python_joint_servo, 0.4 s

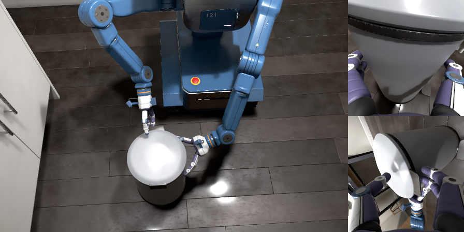R joints 131 49 129 -15 45 149, 527 -322 371, 78 6 -63, -63 14 -77, 65, tips 0 -42 146, 12 40 147, -12 40 147. L joints 75 -21 38 109 -51 -52, 622 -206 275, 27 -92 -28, -95 -30 7, 126, tips 0 89 137, 12 -91 136, -12 -90 137. Torso joints 223. Camera 1175 -216 1695, -47 0 -88, 5 100 -2
right.servo_j([2.288, 0.863, 2.257, -0.261, 0.788, 2.606])
right.gripper.move(0.065)
right.move_thumb(0.000, -0.042, 0.146)
right.move_index(0.012, 0.040, 0.147)
right.move_middle(-0.012, 0.040, 0.147)
left.servo_j([1.317, -0.373, 0.666, 1.898, -0.889, -0.905])
left.gripper.move(0.126)
left.move_thumb(0.000, 0.089, 0.137)
left.move_index(0.012, -0.091, 0.136)
left.move_middle(-0.012, -0.090, 0.137)
torso.move(0.223)

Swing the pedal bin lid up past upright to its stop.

right.servo_j([2.282, 0.832, 2.252, -0.273, 0.793, 2.639])
right.gripper.move(0.066)
right.move_index(0.012, 0.041, 0.147)
right.move_middle(-0.012, 0.041, 0.147)
left.servo_j([1.311, -0.374, 0.657, 1.895, -0.886, -0.902])
left.move_thumb(0.000, 0.081, 0.141)
left.move_index(0.012, -0.086, 0.139)
left.move_middle(-0.012, -0.087, 0.138)
